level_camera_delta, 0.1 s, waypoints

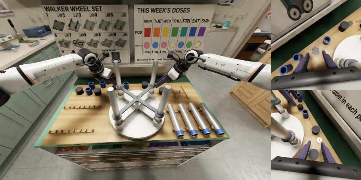R 154 414 493, -44 85 28, 54 0 84, 46. L -157 419 493, 19 91 38, 89 0 -46, 58. Base. Head -3 44. Camera 493, 0 69 72, 100 0 0

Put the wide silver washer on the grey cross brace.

R491519523503507504500 L500500500500501500500 B500500500 E500499
